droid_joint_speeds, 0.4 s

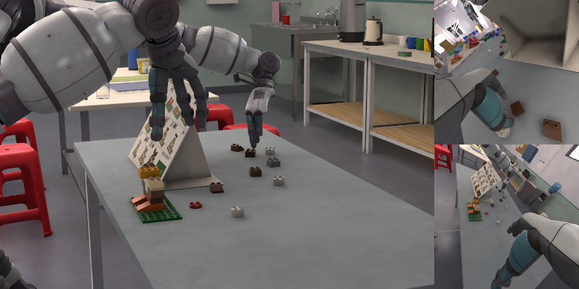R joints -16 58 61 123 -78 90 142, 386 -539 295, 1 0 -100, 66 75 0, 119, tips 21 -14 152, 30 130 154, 6 130 155. L joints 102 29 -110 37 140 -85 -117, 829 308 56, 0 0 -100, 43 90 0, 27, tips 21 -26 153, 22 -91 154, 9 -54 93. Torso joints 495. Base. Camera 105 -1831 554, 26 94 -22, 96 -27 -2

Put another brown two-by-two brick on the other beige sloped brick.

[0.00, 0.00, 0.00, 0.00, 0.00, 0.00, 0.00, 0.00, 0.000, 0.000, 0.000, 0.000, 0.000, 0.000, 0.000, 0.000, 0.000, -0.03, 0.03, 0.01, 0.04, -0.02, 0.04, -0.01, 0.78, 0.000, 0.000, 0.000, 0.000, 0.000, 0.000, 0.000, 0.000, 0.000, 0.000, 0.000, 0.000, 0.000]
